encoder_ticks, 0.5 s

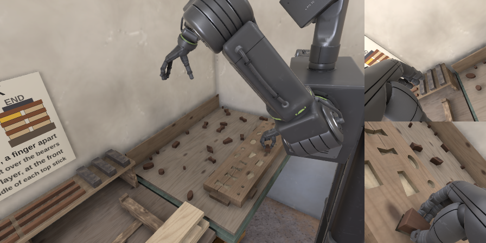R joints -22 89 -63 117 -60 -41 138, 196 -385 89, 3 3 -100, 100 7 3, 16, tips 12 23 105, 19 52 106, 5 52 105, -9 36 47, -19 35 42. L joints 146 17 -116 100 106 -68 75, 485 5 608, 0 0 -100, -100 0 0, 81, tips 13 10 103, 18 -89 104, 3 -90 105, -11 -90 102, -24 -88 86. Torso joints 905. Base. Camera 124 681 837, 42 -77 -47, -90 -42 -11
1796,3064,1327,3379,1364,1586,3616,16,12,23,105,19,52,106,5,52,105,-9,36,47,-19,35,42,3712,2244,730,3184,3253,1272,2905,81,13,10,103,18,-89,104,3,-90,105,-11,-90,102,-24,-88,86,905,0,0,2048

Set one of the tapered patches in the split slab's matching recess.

1807,3035,1336,3358,1412,1612,3558,1,15,39,101,18,40,102,5,47,103,-9,36,47,-18,35,42,3712,2244,730,3184,3253,1272,2905,81,13,10,103,18,-89,104,3,-90,105,-11,-90,102,-24,-88,86,905,0,0,2048
